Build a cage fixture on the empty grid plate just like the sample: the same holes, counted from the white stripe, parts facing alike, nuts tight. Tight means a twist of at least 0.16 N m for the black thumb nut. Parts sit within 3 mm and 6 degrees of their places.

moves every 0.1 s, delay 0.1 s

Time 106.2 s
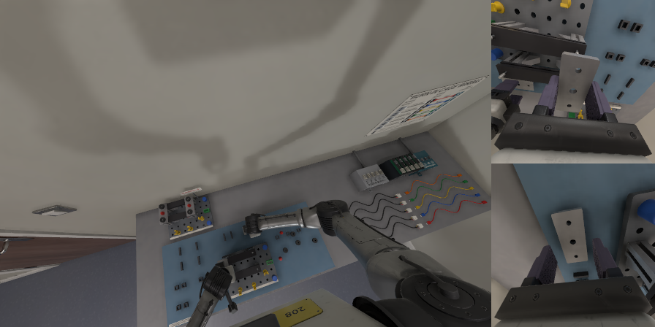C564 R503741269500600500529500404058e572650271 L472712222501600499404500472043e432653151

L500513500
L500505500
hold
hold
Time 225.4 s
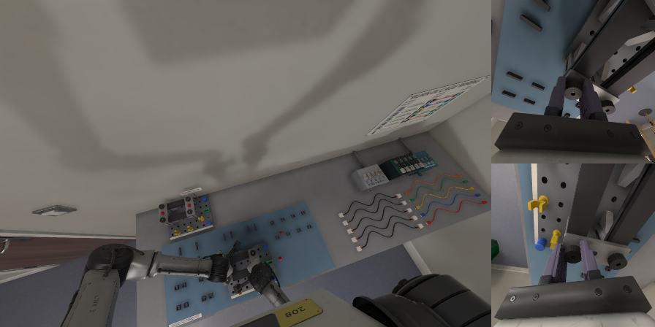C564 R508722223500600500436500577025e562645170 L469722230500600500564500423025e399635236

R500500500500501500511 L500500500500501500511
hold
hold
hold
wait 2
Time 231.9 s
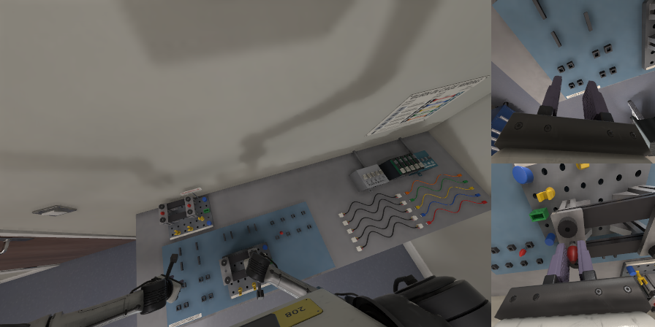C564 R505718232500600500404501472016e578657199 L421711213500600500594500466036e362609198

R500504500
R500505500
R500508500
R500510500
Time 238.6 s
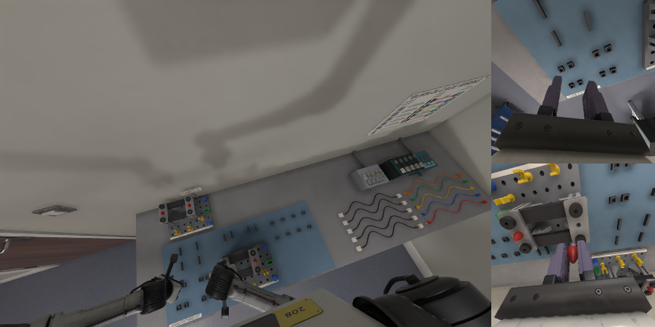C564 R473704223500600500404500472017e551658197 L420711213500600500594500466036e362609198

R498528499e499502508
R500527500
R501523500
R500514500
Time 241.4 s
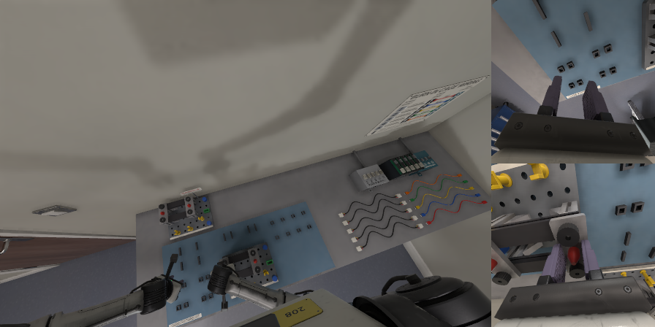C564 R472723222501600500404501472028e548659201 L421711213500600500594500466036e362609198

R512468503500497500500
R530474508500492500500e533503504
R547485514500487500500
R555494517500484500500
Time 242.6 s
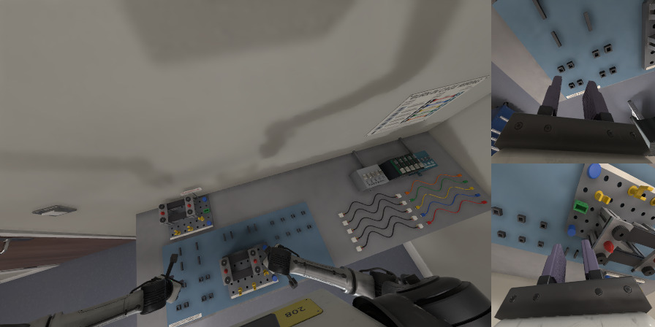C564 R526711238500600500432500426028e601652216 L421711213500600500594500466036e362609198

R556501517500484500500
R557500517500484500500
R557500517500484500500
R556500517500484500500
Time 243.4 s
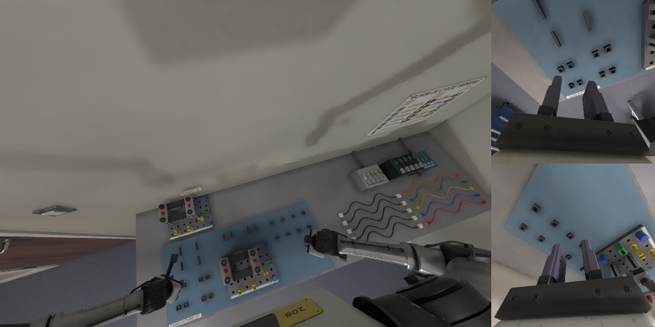C564 R569711251500600500469500405028e636622235 L421711213500600500594500466036e362609198

hold
hold
hold
hold
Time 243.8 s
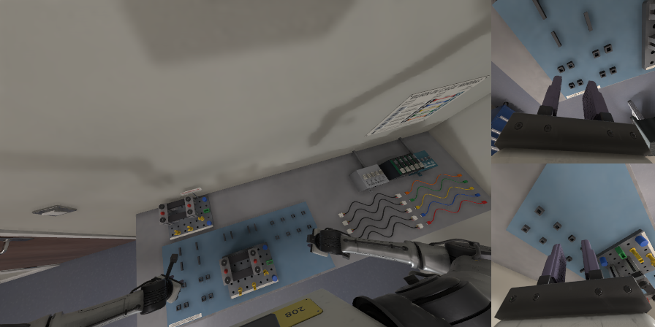C564 R571711251500600500470500405028e637619237 L421711213500600500594500466036e362609198

hold
hold
hold
hold
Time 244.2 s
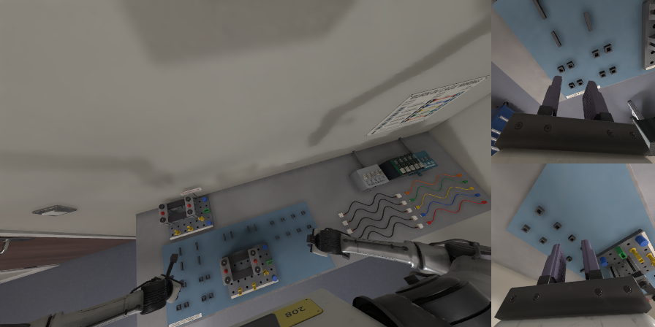C564 R571711251500600500470500405028e637620237 L421711213500600500594500466036e362609198

hold
hold
hold
hold
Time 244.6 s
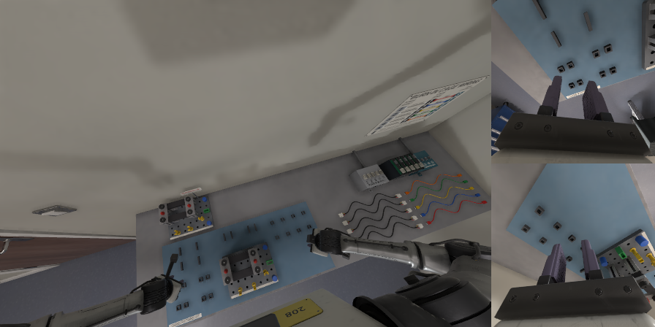C564 R571711251500600500470500405028e637620237 L421711213500600500594500466036e362609198

done
